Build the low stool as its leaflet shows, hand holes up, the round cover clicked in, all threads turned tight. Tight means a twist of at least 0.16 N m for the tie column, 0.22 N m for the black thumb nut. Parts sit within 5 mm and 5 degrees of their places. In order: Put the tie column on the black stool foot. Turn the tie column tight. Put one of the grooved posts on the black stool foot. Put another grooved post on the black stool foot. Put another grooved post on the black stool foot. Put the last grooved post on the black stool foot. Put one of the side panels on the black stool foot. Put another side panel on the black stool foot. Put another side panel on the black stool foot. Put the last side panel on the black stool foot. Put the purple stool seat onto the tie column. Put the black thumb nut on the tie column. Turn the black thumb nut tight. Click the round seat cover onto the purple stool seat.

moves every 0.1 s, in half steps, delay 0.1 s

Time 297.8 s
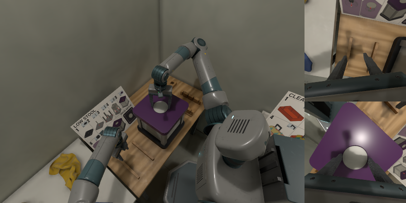C552 R502690389500600500401500516067e560628452 L444724326500600500534500594060e440633244

R500498497500500500473
hold
hold
hold
hold
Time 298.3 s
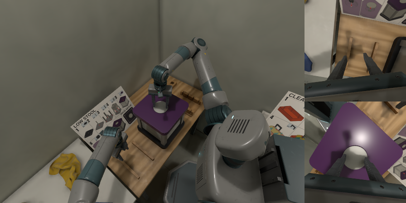C552 R502690389500600500401500516053e560628452 L444724326500600500534500594060e440633244

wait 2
R503502497
R503510497
R502516499
R502520499
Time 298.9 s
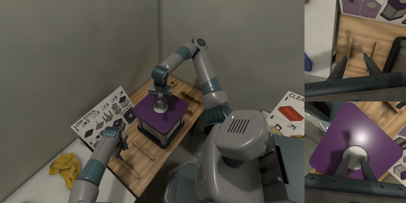C552 R502691389500600500401500516040e560629452 L444724326500600500534500594060e440633244

R500526497
R500534497
R502536499
hold
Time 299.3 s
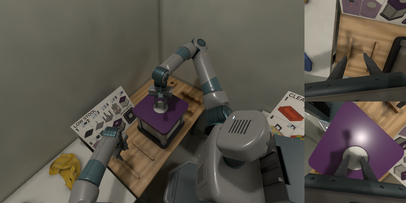C552 R502691389500600500401500516040e559629452 L444723326500600500534500594060e440634245

hold
hold
hold
R502512499
R503486500500500500507
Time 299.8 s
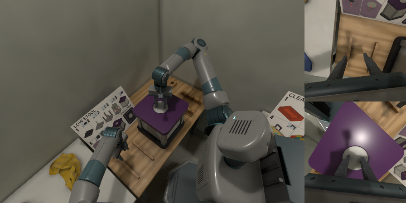C552 R502691389500600500401500516040e559629452 L444724326500600500534500594060e440634245

R509448511
R519416526498500501521e538484500
R543410553e572502509
R566432578498500501520
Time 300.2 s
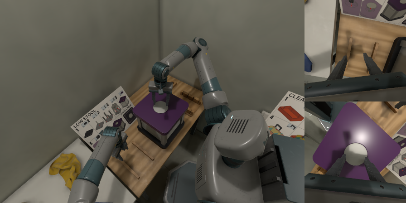C552 R504682393500600500401500516068e565628452 L444724326500600500534500594060e440633244

R578458599500500500500
R578472606502500499512
R569480596502500499500
R556486576
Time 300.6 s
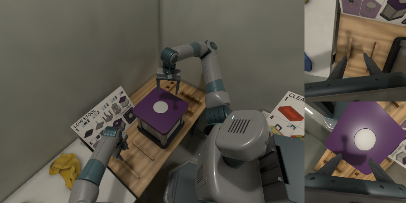C552 R516676410499600499401499516100e582639456 L444723327500600500534500594060e440633244

R538490547
hold
hold
hold
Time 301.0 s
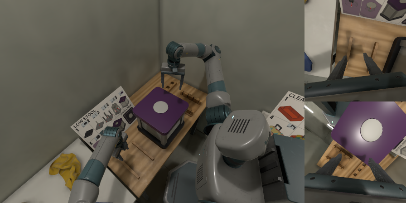C552 R521675416499600499401500516100e587643456 L444723326500600500534500594060e440634244

hold
hold
hold
hold
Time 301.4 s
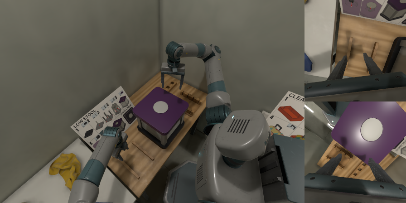C552 R521675416500600500401500516100e587643456 L444724326500600500534500594060e440634244

hold
hold
hold
hold
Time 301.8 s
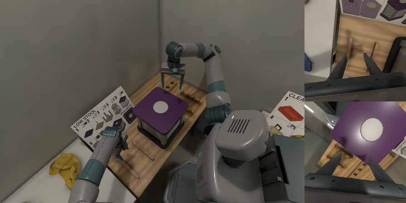C552 R521675416500600500401500516100e587643456 L444724326500600500534500594060e440634244

done
